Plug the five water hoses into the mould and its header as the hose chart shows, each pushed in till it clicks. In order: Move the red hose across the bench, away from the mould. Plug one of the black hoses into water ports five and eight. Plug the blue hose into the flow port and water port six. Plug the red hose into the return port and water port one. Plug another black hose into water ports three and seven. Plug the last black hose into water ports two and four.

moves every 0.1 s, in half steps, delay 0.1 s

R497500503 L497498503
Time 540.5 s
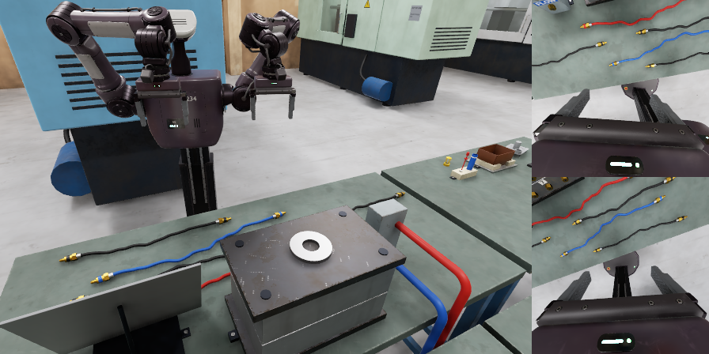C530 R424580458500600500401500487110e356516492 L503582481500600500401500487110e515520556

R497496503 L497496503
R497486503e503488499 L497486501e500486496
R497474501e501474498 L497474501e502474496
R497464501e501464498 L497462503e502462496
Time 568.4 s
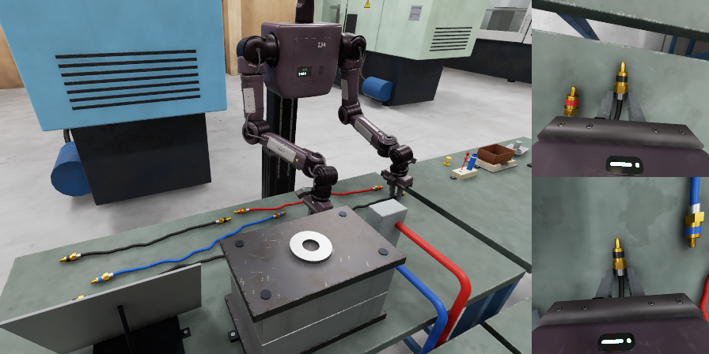C530 R541682463485598492454500589024e489613532 L641683515515599508546500411022e600614595

hold
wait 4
L497496501
hold
hold
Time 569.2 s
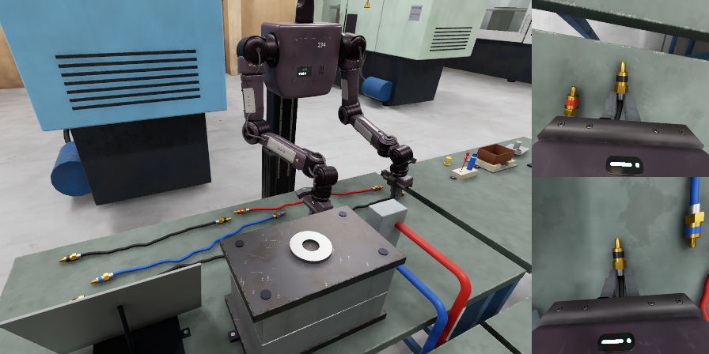C530 R541682463484598492454500589013e489613531 L640682515515599508546500411013e600614595

hold
R497474501 L497472501
R497444501500498500500 L496442498500502500500
R500416500500494500500 L493418497500506500500
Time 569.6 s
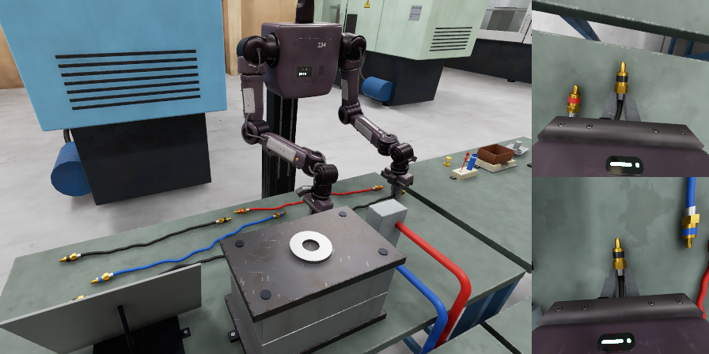C530 R541677463485598492453500588013e486613531 L640676515515599507546500411013e600614596

R500404500500490500500 L489406495501510498500
R502404496500482500500 L483404484501520498500
R503418493500474500500 L476416475502530501500e499502478
R505442489500468500500 L473442471502536501500
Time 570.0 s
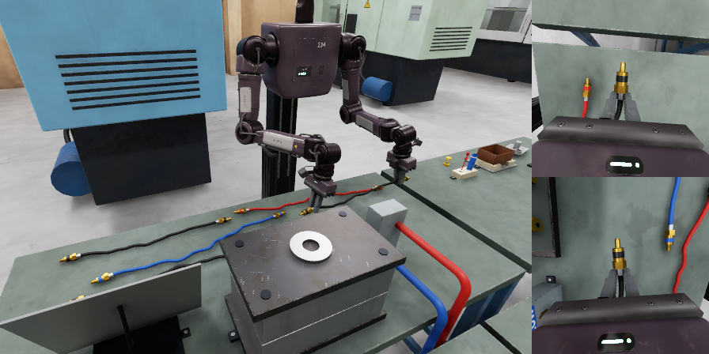C530 R542659463486598490444501583013e482612527 L638659512517598506535499406013e602613596

R504464491500468500500 L474464469500536500500
R503476493500468500500 L471476470500536500500
R505478493500468500500 L471476472500536500500
R505476493500468500500 L471476472500536500500
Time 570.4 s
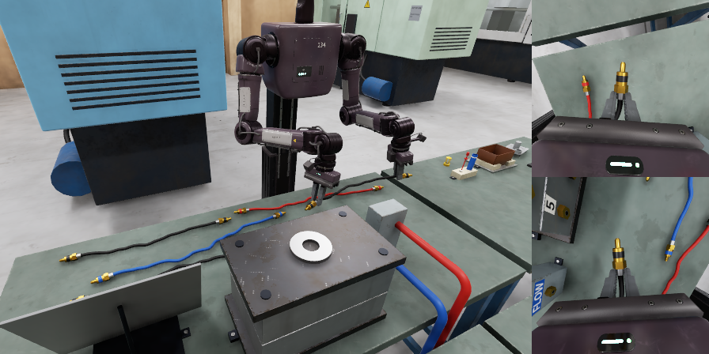C530 R543651460489598486423500564013e482612526 L631650505518598501505500400013e600614591

R505476493500468500500 L471478470500536500500
R503478493500468500500 L471478470500536500500
R504478491500468500500 L471476470499536502500
R505478493500468500500 L471478472499534502500
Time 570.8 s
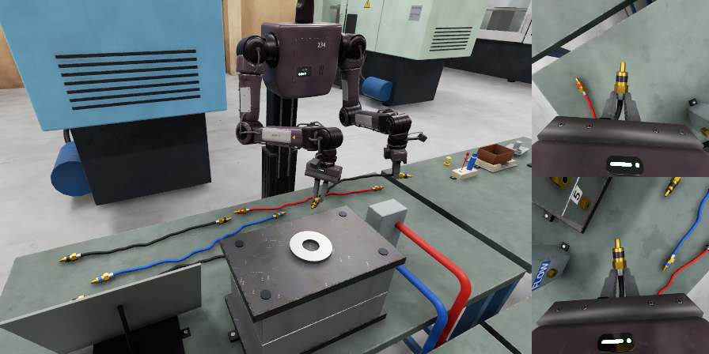C530 R544646458492598484410500543013e483612526 L625646498517598496477500403013e598614586

R505482493498468499500 L472482473498534499500
R505488493498468499500 L472488473498536499500
R505490493500468500500 L471492472500536500500
R505494493497468501500 L471496470500536500500
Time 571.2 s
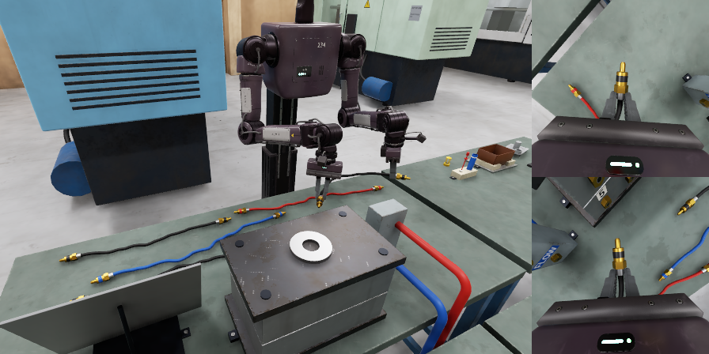C530 R546643456497598482402500520013e486612528 L619643491515598491452500412013e596614582

R505500493496468500500 L471498470500536500500
R506502492494468498500 L471502472500536500500
R506502492493468497500 L471502472498536499500
R505502493493466497500 L472502473498536499500
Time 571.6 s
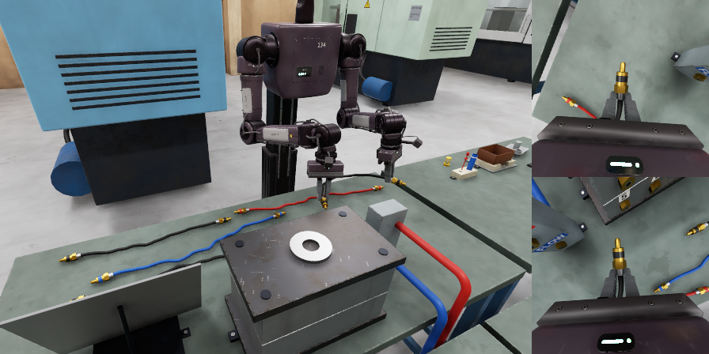C530 R547644454503598478400502495013e486613531 L613644484513598488429500429013e594613577

R507502494493468497500 L471502472500536500500
R507502494494468498500 L471502472500534500500
R505502493496468498500 L472502473500534500500
R504502495498474499500 L475502476499530502500
